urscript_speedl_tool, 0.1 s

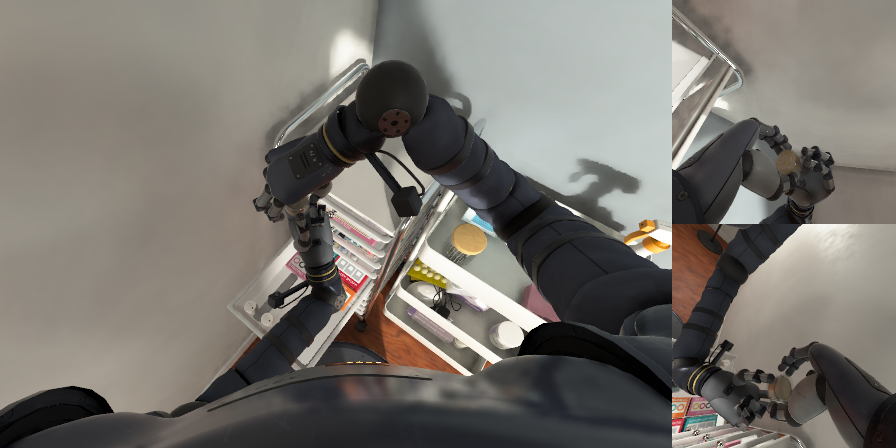R -62 393 252, -15 95 26, -91 -3 -42, 47, tips 15 16 124, 24 77 125, 6 78 126, -10 40 65, -21 39 59. L -64 410 257, 0 -100 0, 33 0 -95, 32, tips 15 -23 124, 24 -70 125, 6 -70 126, -10 -43 56, -22 -42 51. Camera 1422, 0 88 48, 100 0 0

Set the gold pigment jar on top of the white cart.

speedl(in_tool([-0.022, -0.003, -0.018, 0.09, 0.28, 0.42]), a=5) # right
rq_move(130) # right
set_thumb([0.000, 0.000, 0.000]) # right
set_index([0.000, 0.000, 0.000]) # right
set_middle([0.000, 0.000, 0.000]) # right
set_ring([0.000, 0.000, 0.000]) # right
set_little([0.000, 0.000, 0.000]) # right
speedl(in_tool([0.000, 0.000, 0.000, 0.00, 0.00, 0.00]), a=5) # left
rq_move(212) # left
set_thumb([0.000, 0.000, 0.000]) # left
set_index([0.000, 0.000, 0.000]) # left
set_middle([0.000, 0.000, 0.000]) # left
set_ring([0.000, 0.000, 0.000]) # left
set_little([0.000, 0.000, 0.000]) # left
